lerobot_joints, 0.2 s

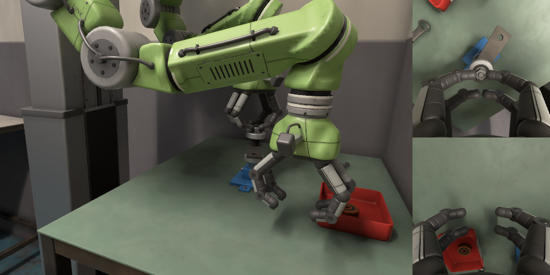R joints 5 -29 60 73 134 130 -32, 420 -229 49, 0 0 -100, -94 34 0, 46, tips 18 -31 130, 18 31 131, -18 31 131, -18 -31 130. L joints -38 -45 83 70 53 -138 126, 326 4 117, -1 0 -100, -82 -57 0, 13, tips 19 14 130, 18 -15 130, -18 -9 127, -18 9 127. Torso joints 803. Base. Camera 373 -646 260, -22 94 -25, 97 24 3
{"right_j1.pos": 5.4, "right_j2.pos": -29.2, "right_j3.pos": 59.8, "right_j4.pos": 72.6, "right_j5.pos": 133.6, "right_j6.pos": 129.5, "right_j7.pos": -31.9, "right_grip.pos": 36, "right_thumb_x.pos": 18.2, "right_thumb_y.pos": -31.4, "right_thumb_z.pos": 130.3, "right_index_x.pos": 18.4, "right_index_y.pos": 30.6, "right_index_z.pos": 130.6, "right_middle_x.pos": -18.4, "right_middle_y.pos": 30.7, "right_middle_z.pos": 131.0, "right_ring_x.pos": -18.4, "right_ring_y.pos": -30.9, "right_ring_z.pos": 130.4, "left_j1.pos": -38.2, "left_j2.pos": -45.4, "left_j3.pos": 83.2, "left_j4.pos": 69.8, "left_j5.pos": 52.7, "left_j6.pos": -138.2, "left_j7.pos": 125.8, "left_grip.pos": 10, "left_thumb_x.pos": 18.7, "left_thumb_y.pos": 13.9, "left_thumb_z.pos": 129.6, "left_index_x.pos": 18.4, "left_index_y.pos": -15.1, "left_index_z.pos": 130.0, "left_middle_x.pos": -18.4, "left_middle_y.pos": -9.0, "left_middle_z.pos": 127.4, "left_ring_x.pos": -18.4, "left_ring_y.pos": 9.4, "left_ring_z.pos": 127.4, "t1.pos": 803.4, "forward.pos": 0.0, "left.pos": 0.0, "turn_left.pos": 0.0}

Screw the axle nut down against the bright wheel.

{"right_j1.pos": 5.5, "right_j2.pos": -30.2, "right_j3.pos": 61.8, "right_j4.pos": 71.5, "right_j5.pos": 133.7, "right_j6.pos": 129.3, "right_j7.pos": -31.8, "right_grip.pos": 36, "right_thumb_x.pos": 18.2, "right_thumb_y.pos": -31.5, "right_thumb_z.pos": 130.3, "right_index_x.pos": 18.4, "right_index_y.pos": 31.2, "right_index_z.pos": 130.5, "right_middle_x.pos": -18.4, "right_middle_y.pos": 31.3, "right_middle_z.pos": 130.8, "right_ring_x.pos": -18.4, "right_ring_y.pos": -30.4, "right_ring_z.pos": 130.3, "left_j1.pos": -36.9, "left_j2.pos": -41.1, "left_j3.pos": 78.3, "left_j4.pos": 72.9, "left_j5.pos": 56.3, "left_j6.pos": -143.3, "left_j7.pos": 99.6, "left_grip.pos": 0, "left_thumb_x.pos": 18.7, "left_thumb_y.pos": -0.4, "left_thumb_z.pos": 120.7, "left_index_x.pos": 18.4, "left_index_y.pos": 7.8, "left_index_z.pos": 115.1, "left_middle_x.pos": -18.4, "left_middle_y.pos": 7.9, "left_middle_z.pos": 116.4, "left_ring_x.pos": -18.4, "left_ring_y.pos": -7.5, "left_ring_z.pos": 116.3, "t1.pos": 800.6, "forward.pos": 0.1, "left.pos": 0.0, "turn_left.pos": 0.0}
